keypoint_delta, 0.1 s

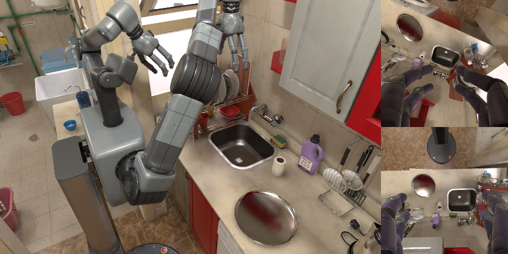R 137 401 952, 0 100 0, -46 0 89, 151, tips 22 -87 176, 22 87 176, -22 87 176, -22 -87 176. L -128 450 991, 42 87 27, -71 13 69, 46, tips 22 32 176, 22 -33 176, -22 -33 176, -22 33 176. Camera 1184, -1 61 79, 100 2 0

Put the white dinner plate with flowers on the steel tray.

R499500502501500499500500499 L475502546548487477509486502t500488500i500513500m500513500r500488500
